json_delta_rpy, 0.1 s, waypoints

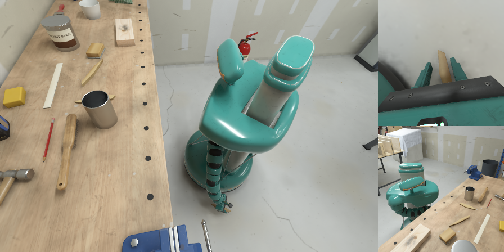R -245 296 34, -51 -13 -85, -25 97 0, 46. Camera -118 726 1406, 30 -51 -80, -82 -56 6

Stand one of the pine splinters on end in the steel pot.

{"arm": {"position": {"x": 0.3, "y": 1.3, "z": -8.1}, "rotation": {"roll": 1.0, "pitch": -0.8, "yaw": 0.6}}}
